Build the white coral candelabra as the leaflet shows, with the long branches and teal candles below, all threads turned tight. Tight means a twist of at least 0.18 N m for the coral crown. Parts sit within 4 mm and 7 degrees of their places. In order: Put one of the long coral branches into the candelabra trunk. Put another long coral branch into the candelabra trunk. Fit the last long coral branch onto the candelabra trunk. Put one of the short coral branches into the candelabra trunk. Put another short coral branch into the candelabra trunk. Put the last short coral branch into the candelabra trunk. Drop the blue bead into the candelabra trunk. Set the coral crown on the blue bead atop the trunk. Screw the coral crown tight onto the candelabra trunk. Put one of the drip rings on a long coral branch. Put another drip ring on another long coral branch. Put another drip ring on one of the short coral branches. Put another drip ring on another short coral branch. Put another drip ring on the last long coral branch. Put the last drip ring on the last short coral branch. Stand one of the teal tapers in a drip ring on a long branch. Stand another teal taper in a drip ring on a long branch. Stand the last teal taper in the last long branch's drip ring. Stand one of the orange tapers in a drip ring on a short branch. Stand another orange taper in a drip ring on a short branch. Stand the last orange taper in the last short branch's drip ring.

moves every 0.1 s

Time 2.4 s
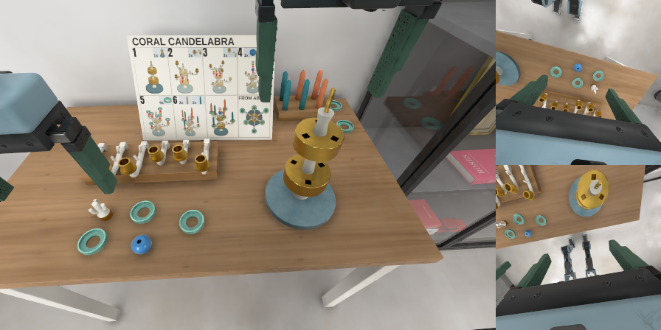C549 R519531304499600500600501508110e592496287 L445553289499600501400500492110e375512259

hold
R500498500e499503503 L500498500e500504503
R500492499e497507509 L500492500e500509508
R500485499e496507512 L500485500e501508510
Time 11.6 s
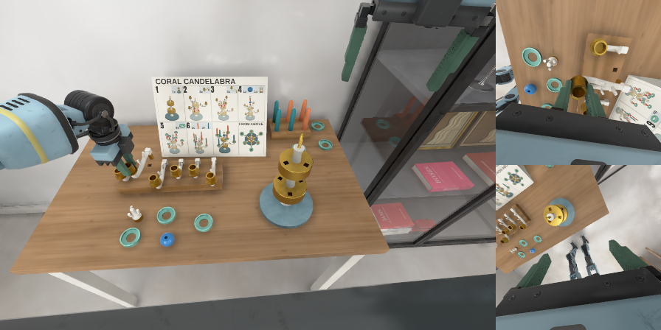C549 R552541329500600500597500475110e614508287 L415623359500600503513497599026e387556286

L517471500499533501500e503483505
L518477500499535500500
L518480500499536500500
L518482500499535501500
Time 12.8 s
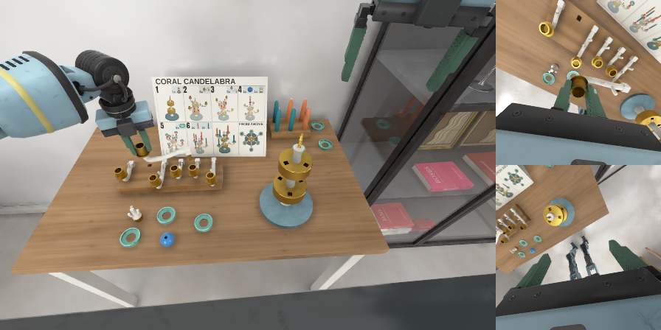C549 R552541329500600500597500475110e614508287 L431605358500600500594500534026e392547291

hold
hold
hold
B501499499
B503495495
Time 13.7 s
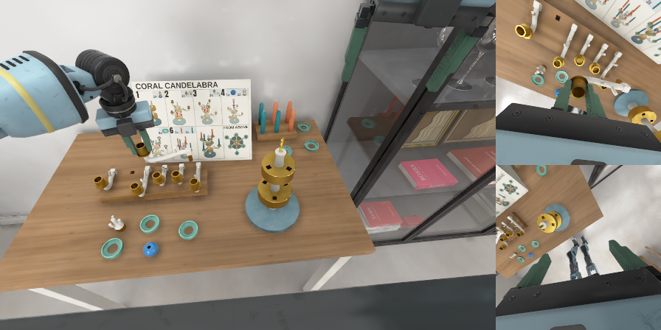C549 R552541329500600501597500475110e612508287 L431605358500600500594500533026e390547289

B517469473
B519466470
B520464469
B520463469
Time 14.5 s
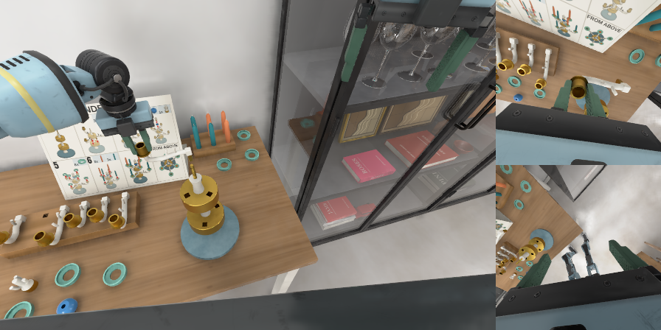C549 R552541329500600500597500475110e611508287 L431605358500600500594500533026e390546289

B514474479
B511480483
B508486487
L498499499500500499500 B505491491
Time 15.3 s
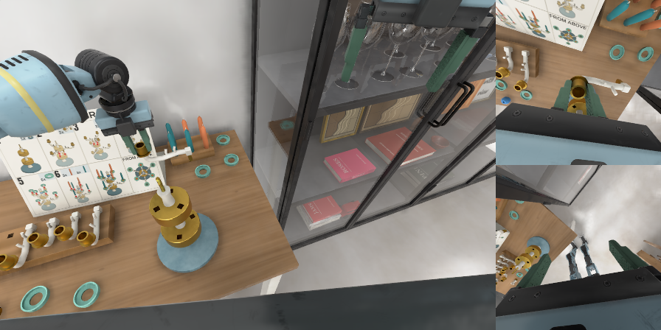C549 R552541329500600501597500475110e614508287 L431605358500600500594500533026e393547291

hold
L501500501500501500500
L505500502500506500500
L509501504500513500500
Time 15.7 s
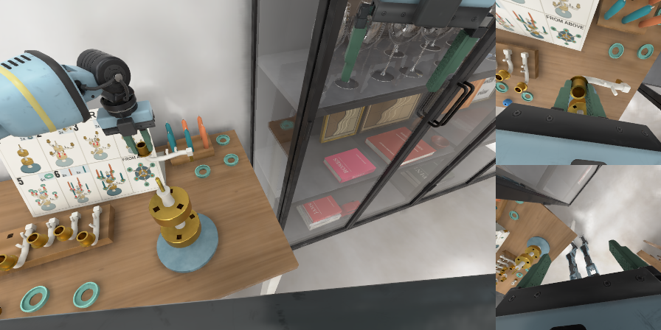C549 R552541329500600500597500475110e614508287 L432605359500600500596500527026e393547291

L516501508500522500500
L521502511500529500500
L525502511500534500500
L526502511501537500500
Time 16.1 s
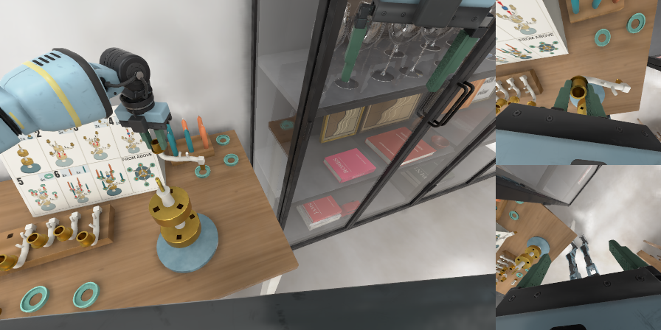C549 R552541329500600500597500475110e614508287 L441606363500600500599500483026e401547295

L527502510501538499500
L527502509500538499500
L527502508500538500500
L527502506500537500500
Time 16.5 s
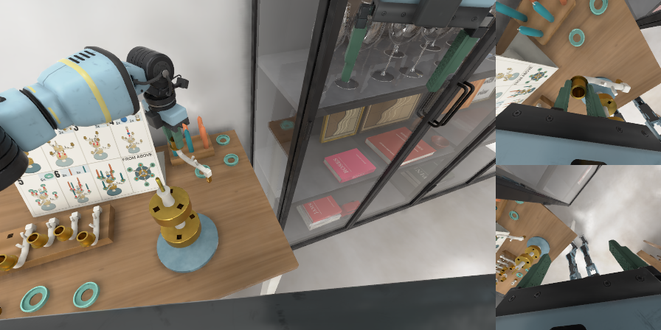C549 R552541329500600500597500475110e614508287 L453607366500600500574500433026e411548300

L527503504500537500500
L526503502500538500500
L526502500500538499500
L526502498500538499500
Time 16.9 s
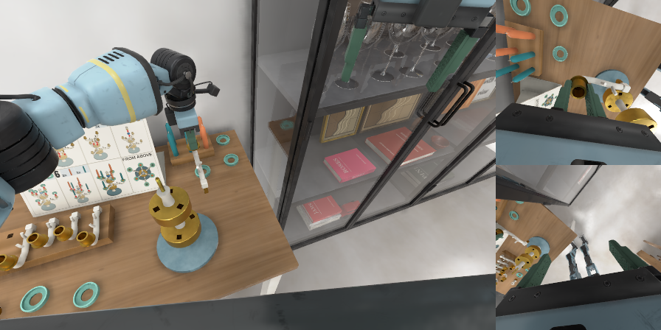C549 R552541329500600500597500475110e614508287 L464608367500600500527500404026e421549302

L527502495500538500500
L527503492500538500500
L527503488500538500500
L525503486500537500500
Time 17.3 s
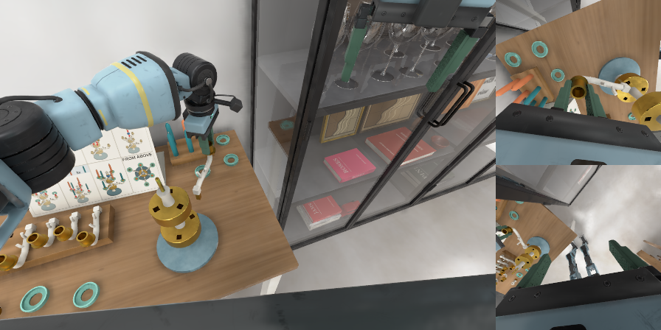C549 R552541329500600500597500475110e614508287 L476609363500600500471500404026e426549303

L526502484499537500500
L526502483499536499500
L524502479499530499500
L521502476500522500500
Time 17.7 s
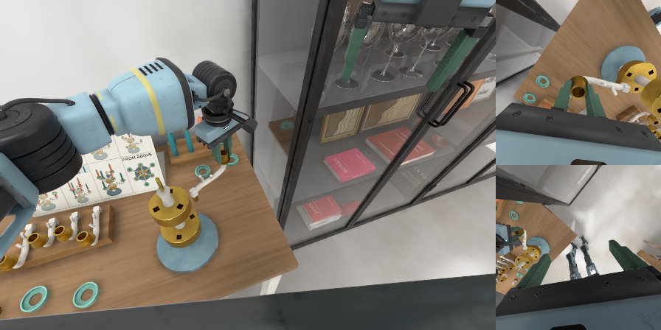C549 R552541329500600500597500475110e614508287 L486610355500600500430500428026e428550303

L514501479500512500500
L508501484500505500500
L504501491
hold
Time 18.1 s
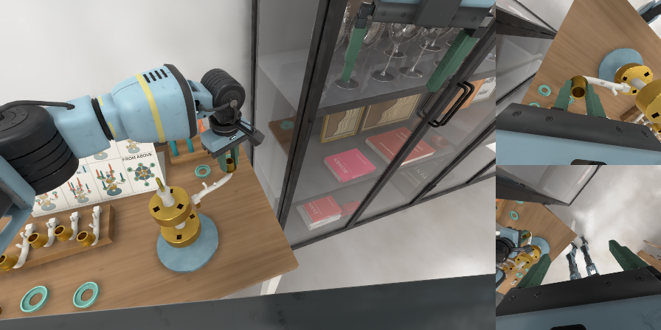C549 R552541329500600500597500475110e614508287 L489611349500600500425500434026e427550303

L500499500
hold
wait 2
L497499493500502500500
L494499486500504500500
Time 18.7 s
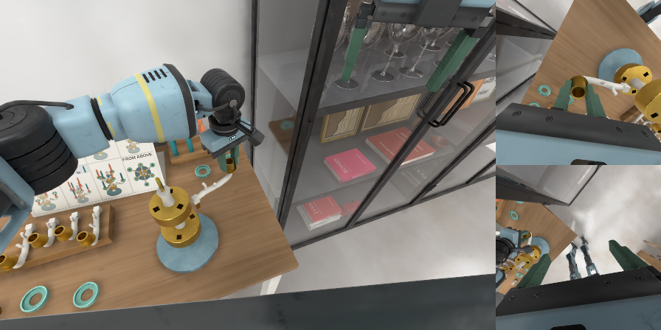C549 R552541329500600500597500475110e613508287 L489611348500600500424500435026e425550303

L493499483500505500500
L494499485500504499500
L497500490
L499500496500501500500
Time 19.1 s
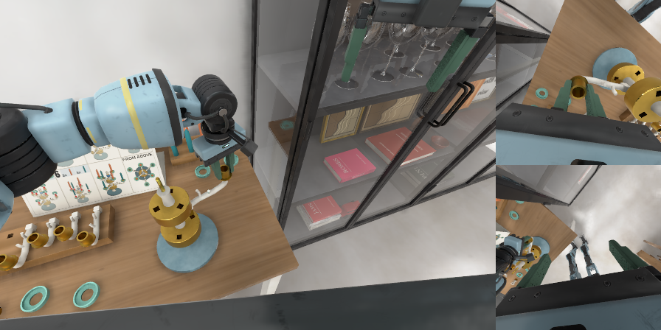C549 R552541329500600500597500475110e614508287 L487610342501600501421501439026e419550302

hold
hold
hold
hold
L500502501
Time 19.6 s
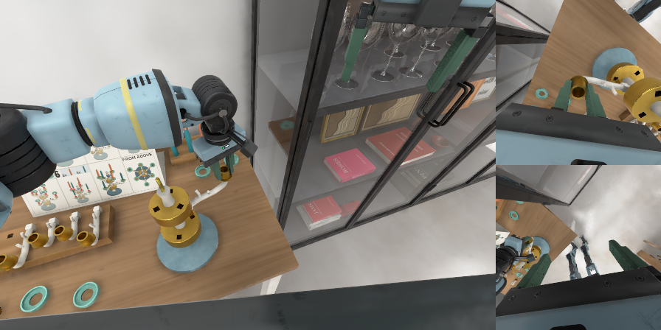C549 R552541329500600500597500475110e614508287 L486610342501600501421501439026e419550302

L500505501
L499506501
L499505501
L500504500
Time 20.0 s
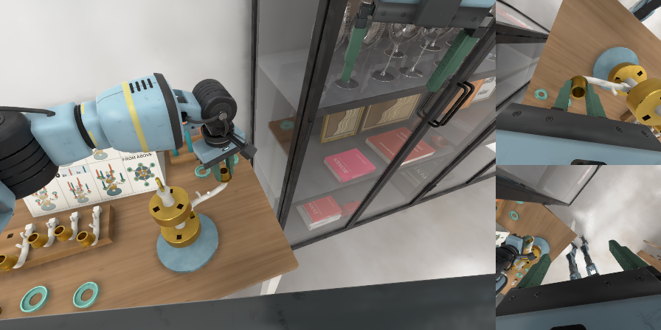C549 R552541329500600500597500475110e614508287 L486613342501600501421501439026e419551302

L500504500
L500503500
L500503500
L500504500
